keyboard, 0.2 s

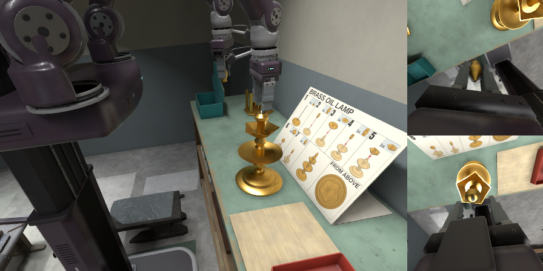R 155 244 616, 1 100 0, 14 0 -99, 62. L 60 203 823, 1 100 0, -46 0 -89, 29. Base. Camera 553, -4 49 87, 100 8 0

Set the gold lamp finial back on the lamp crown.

R> a4 r11 s24 L> d17 f3 s37 x29
